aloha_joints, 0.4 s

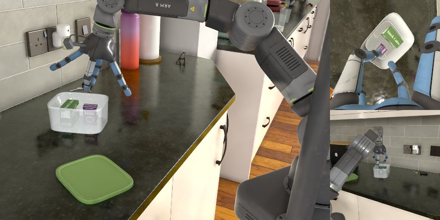R joints -11 46 61 58 139 -78 -85, 498 436 131, 16 22 -96, 82 -58 0, 28, tips 0 -22 146, 111 0 132, 0 22 147, -112 0 131. Camera -449 759 477, 79 -48 -39, -50 -86 4
[-0.198, 0.802, 1.069, 1.015, 2.431, -1.367, -1.481, 0.19, 0.000, -0.022, 0.146, 0.111, 0.000, 0.132, 0.000, 0.022, 0.147, -0.112, 0.000, 0.131]

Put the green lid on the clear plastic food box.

[-0.201, 0.802, 1.068, 1.009, 2.431, -1.372, -1.482, 0.18, 0.000, -0.021, 0.146, 0.115, 0.000, 0.128, 0.000, 0.022, 0.146, -0.116, 0.000, 0.129]
